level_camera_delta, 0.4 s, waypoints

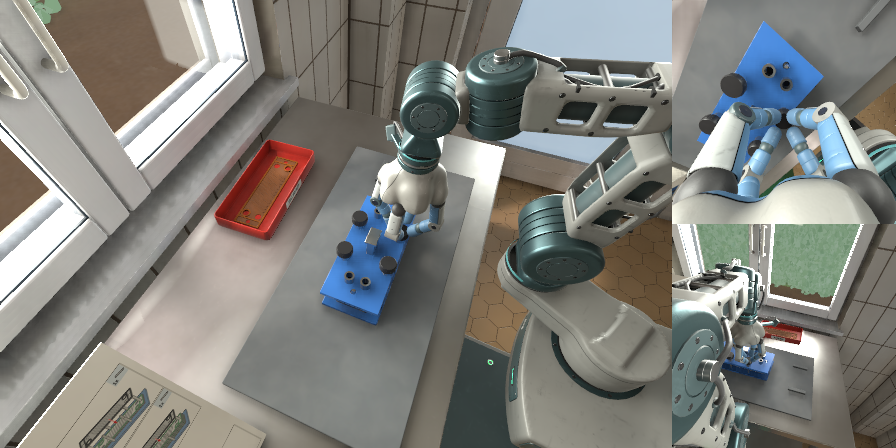R 112 536 384, 0 100 0, 86 0 -50, 18, tips 0 -19 157, 19 0 157, 0 19 157, -18 0 157. Base. Camera 1570, -1 81 59, 100 2 0

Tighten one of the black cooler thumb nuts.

R500512500500505500501t500499500i500500500m500500500r499500500 B500500500
